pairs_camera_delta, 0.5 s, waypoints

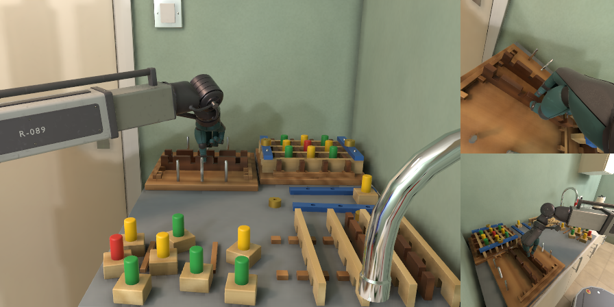R -72 10 1200, -2 95 32, 5 -32 95, 0, tips 15 40 122, 16 62 122, 7 32 70, -8 28 64, -17 31 57. Base. Camera 1338, 1 -96 -29

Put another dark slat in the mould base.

position x=+0 y=-4 z=-1 thumb thumb_x=+0 thumb_y=-2 thumb_z=+0 index index_x=+0 index_y=+3 index_z=+0 middle middle_x=+0 middle_y=+0 middle_z=+0 ring ring_x=+0 ring_y=+0 ring_z=-1 little little_x=+1 little_y=+0 little_z=+0 | base forward=+0 left=+0 turn_left=+0.0
